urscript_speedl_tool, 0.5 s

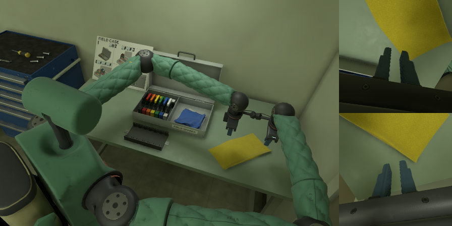R 500 854 733, 2 100 9, 34 -9 93, 16. L 331 854 793, 5 100 8, -34 9 -93, 17. Base. Camera 1835, 2 68 73, 100 -3 0

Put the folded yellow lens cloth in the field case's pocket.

speedl(in_tool([0.046, -0.022, 0.007, 0.09, -0.01, 0.53]), a=5) # right
rq_move(218) # right
speedl(in_tool([0.013, -0.058, 0.013, -0.11, 0.05, 0.53]), a=5) # left
rq_move(216) # left
set_base([0.000, 0.000, 0.000])
